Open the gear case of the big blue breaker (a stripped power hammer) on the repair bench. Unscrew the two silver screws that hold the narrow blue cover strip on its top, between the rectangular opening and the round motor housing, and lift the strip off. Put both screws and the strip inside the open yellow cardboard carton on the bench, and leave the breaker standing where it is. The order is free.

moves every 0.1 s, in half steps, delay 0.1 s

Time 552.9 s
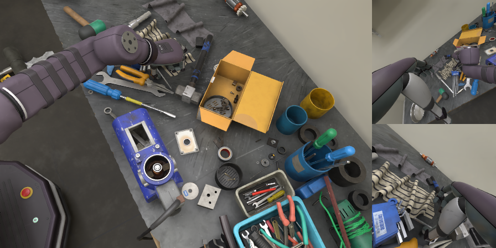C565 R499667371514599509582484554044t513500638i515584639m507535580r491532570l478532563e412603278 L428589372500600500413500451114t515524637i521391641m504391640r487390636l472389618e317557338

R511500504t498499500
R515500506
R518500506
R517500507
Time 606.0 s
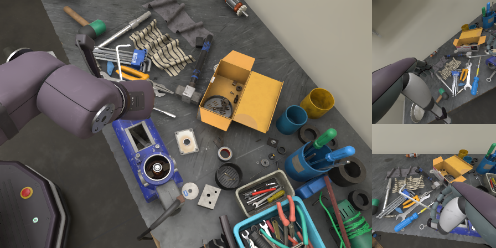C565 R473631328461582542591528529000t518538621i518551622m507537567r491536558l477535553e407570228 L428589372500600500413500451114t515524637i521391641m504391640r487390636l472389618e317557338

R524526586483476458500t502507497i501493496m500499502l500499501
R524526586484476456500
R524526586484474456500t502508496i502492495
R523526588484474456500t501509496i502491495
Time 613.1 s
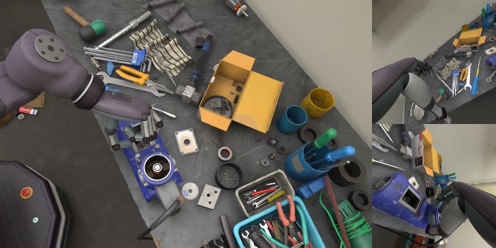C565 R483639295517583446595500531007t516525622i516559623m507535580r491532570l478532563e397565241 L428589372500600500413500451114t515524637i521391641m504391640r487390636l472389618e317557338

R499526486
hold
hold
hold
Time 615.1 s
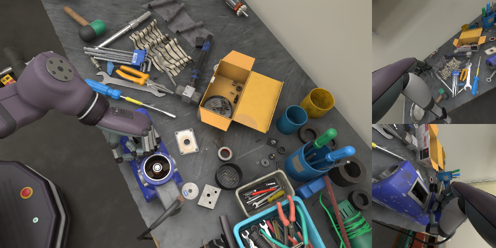C565 R483646293517582445595500530000t516530621i517551623m507535578r491532569l478532562e399566242 L428589372500600500413500451114t515524637i521391641m504391640r487390636l472389618e317557338

Rm500500496r500500496l500500497
Rt501506498i502490495m500500496r500501496l500501497
R496500500500496500500i502490495m500500496l500501497
R496502500500480500500m500500496r500501497l500501497
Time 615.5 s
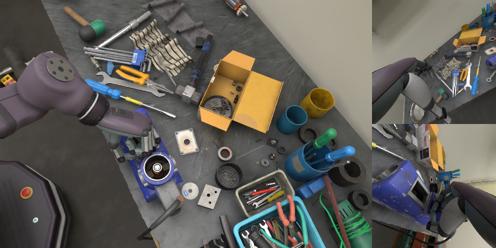C565 R483646293517582445595500530000t517532620i518551623m507535573r491533564l478532558e399566242 L428589372500600500413500451114t515524637i521391641m504391640r487390636l472389618e317557338

R494502499500460500500m500500496r500501497l500501497
R494502499500444500500m500500496r500501497l500501497
R492502498500436500500
R492502498499434502500m500501498r500501498l500501498
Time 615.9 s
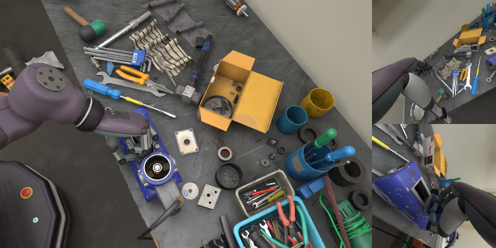C565 R484646293528581449587500548000t516531620i517550623m507535568r491534560l478534554e397564237 L428589372500600500413500451114t515524637i521391641m504391640r487390636l472389618e317557338

R492502498499434502500
R493502496501434503500m500502498r500502498l499501499
R493502496502434501500
R493502496502434501500
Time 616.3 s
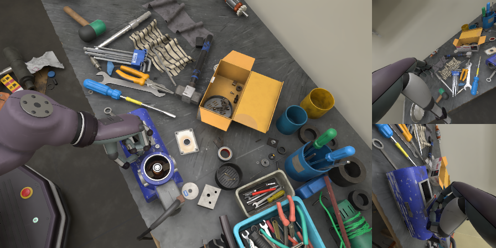C565 R484646294545582464562500579000t517532620i517550623m507537566r491536557l477535552e393561224 L428589372500600500413500451114t515524637i521391641m504391640r487390636l472389618e317557338

R493502496500434500500
R495502497500432500500
R496502495500436500500
R496502495500452500500
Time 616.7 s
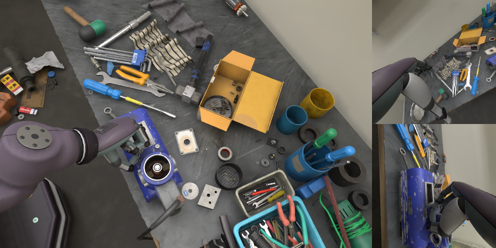C565 R485646295555581480534500594000t516531621i517550623m507537565r491536557l477535552e391560218 L428589372500600500413500451114t515524637i521391641m504391640r487390636l472389618e317557338

hold
hold
hold
hold
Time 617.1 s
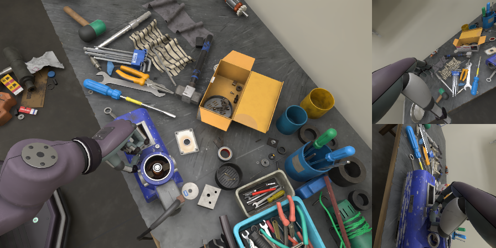C565 R485646295557581489519500598000t516531620i517550623m507537565r491536557l477535552e391560215 L428589372500600500413500451114t515524637i521391641m504391640r487390636l472389618e317557338

Rt501504499i502492496
Rt500501500i500497499
Rt500499500i500501500
Rt499496500i499503500
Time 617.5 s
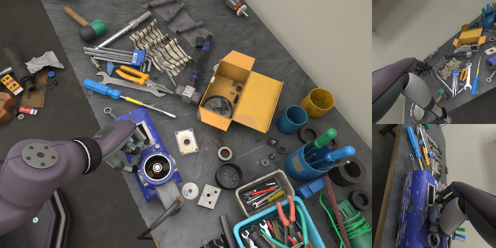C565 R485646295557581489518500598000t516531621i517550623m507537565r491536557l477535552e391560215 L428589372500600500413500451114t515524637i521391641m504391640r487390636l472389618e317557338

Rt500494502i500505500
Rt500495501i499509500m500498506r500498505l501498504
Ri499509500m500499507r500498506l501498505
Ri499507500m500499507r500498506l500499506
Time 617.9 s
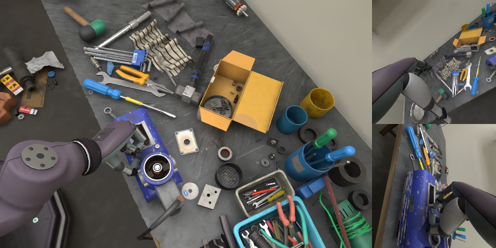C565 R485647295557581489518500598007t516526621i516559622m507536571r491535562l478533556e391560215 L428589371500600500413500451114t515524637i521391641m504391640r487390636l472389618e317557338

Ri499504501m499500508r500499507l500499506
Rm499499507r500498507l500499505
Rt501503500i500496499m500500503r500499503l500499502
Rt501507499i501491497m500500497r500500497l500500497
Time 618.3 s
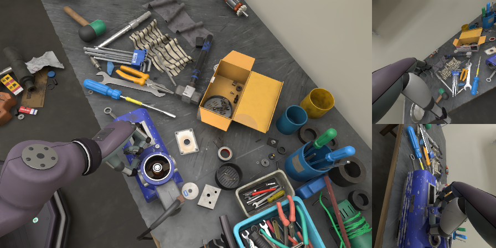C565 R485647295557581489518500598008t515526621i516562623m506535579r491532569l477532562e391560215 L428589372500600500413500451114t515524637i521391641m504391640r487390636l472389618e317557338

Rt502509498i502490496
Rt501504499i501495498m500500496r500501496l500501497
Rt500493502i499504503m500500503r500499504l500499504
R499496502500516500500t500490502m500500503
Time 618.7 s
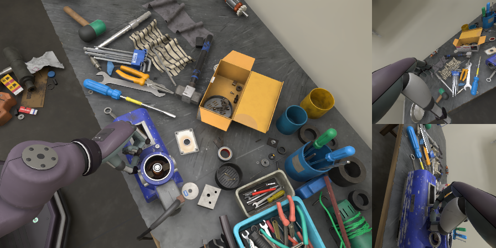C565 R485647295557582489518500598000t516531620i517556621m507535575r491533566l478532559e391560215 L428589371500600500413500451114t515524637i521391641m504391640r487390636l472389618e317557338

R499498502500544500500t500490502
R501500503500572500500m500500503
R500500504500590500500i500502501
R501500503500598500500t500502500
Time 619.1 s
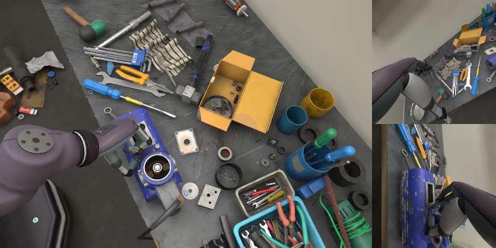C565 R485647294552582476541500591010t516522622i516558622m507535579r491532570l478531563e391560218 L428589372500600500413500451114t515524637i521391641m504391640r487390636l472389618e317557338

R500500500500598500500t500503500
R500500500498598499500i499502501
R501500498498600499500t500502500
R498500499498584499500e533534589
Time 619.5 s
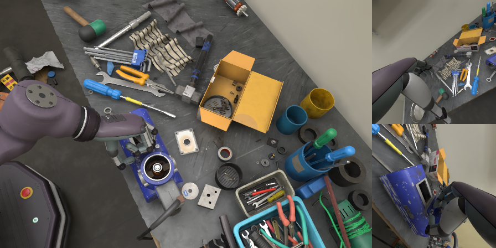C565 R484647293529582451586500552008t516524622i516560622m507535580r491532570l477531563e397563234 L428589372500600500413500451114t515524637i521391641m504391640r487390636l472389618e317557338

R496500500498554499500
R497500498498526499500
Ri500499501
hold
